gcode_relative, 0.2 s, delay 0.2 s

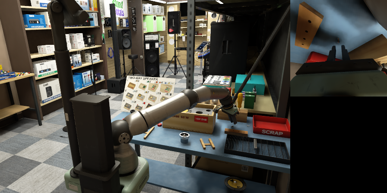R 730 -434 39, 28 -31 -91, 73 68 0, 18. Base. Camera -688 -463 655, 86 40 -31, 40 -91 -4

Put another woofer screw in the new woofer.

G91 G1 X1.3 Y0.4 Z-6.0 A-0.3 B-0.1 C0.0 S18.2
